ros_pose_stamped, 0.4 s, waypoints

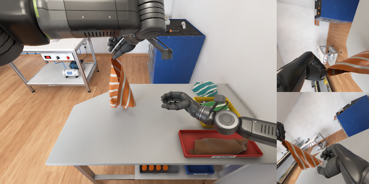R 457 -113 185, 11 96 -25, 99 -11 0, 29, tips 15 25 125, 21 69 125, 4 70 125, -12 70 121, -27 72 109. L 536 82 363, 13 70 -70, -98 17 0, 0, tips 16 -39 125, 17 -51 126, 5 -47 126, -13 -47 122, -27 -48 109. Base. Head 0 40. Camera 103 -2 574, 73 0 -68, 0 -100 0
right_pose: {position: {x: 0.4574, y: -0.1135, z: 0.1850}, orientation: {x: -0.588, y: -0.527, z: -0.457, w: 0.409}}
right_gripper: {position: 0.0291}
right_thumb: {thumb_x: 0.0150, thumb_y: 0.0253, thumb_z: 0.1246}
right_index: {index_x: 0.0212, index_y: 0.0693, index_z: 0.1252}
right_middle: {middle_x: 0.0041, middle_y: 0.0695, middle_z: 0.1253}
right_ring: {ring_x: -0.0124, ring_y: 0.0701, ring_z: 0.1213}
right_little: {little_x: -0.0275, little_y: 0.0719, little_z: 0.1094}
left_pose: {position: {x: 0.5365, y: 0.0816, z: 0.3627}, orientation: {x: -0.594, y: 0.706, z: 0.246, w: 0.296}}
left_gripper: {position: 0.0000}
left_thumb: {thumb_x: 0.0159, thumb_y: -0.0392, thumb_z: 0.1249}
left_index: {index_x: 0.0169, index_y: -0.0511, index_z: 0.1256}
left_middle: {middle_x: 0.0050, middle_y: -0.0470, middle_z: 0.1256}
left_ring: {ring_x: -0.0126, ring_y: -0.0472, ring_z: 0.1216}
left_little: {little_x: -0.0273, little_y: -0.0485, little_z: 0.1089}
base: {forward: 0.0000, left: 0.0000, turn_left: 0.000}
head: {pan: 0.001, tilt: 0.697}

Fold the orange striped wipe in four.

right_pose: {position: {x: 0.4431, y: -0.0957, z: 0.1730}, orientation: {x: -0.642, y: -0.472, z: -0.485, w: 0.360}}
right_gripper: {position: 0.0303}
right_thumb: {thumb_x: 0.0151, thumb_y: 0.0247, thumb_z: 0.1247}
right_index: {index_x: 0.0212, index_y: 0.0695, index_z: 0.1252}
right_middle: {middle_x: 0.0041, middle_y: 0.0698, middle_z: 0.1251}
right_little: {little_x: -0.0274, little_y: 0.0718, little_z: 0.1094}
left_pose: {position: {x: 0.5400, y: 0.0828, z: 0.3623}, orientation: {x: -0.672, y: 0.641, z: 0.267, w: 0.257}}
left_gripper: {position: 0.0006}
left_thumb: {thumb_x: 0.0173, thumb_y: -0.0637, thumb_z: 0.1145}
left_index: {index_x: 0.0193, index_y: -0.0364, index_z: 0.1197}
left_middle: {middle_x: 0.0047, middle_y: -0.0406, middle_z: 0.1214}
left_ring: {ring_x: -0.0126, ring_y: -0.0472, ring_z: 0.1217}
left_little: {little_x: -0.0272, little_y: -0.0484, little_z: 0.1089}
base: {forward: -0.0001, left: 0.0000, turn_left: 0.000}
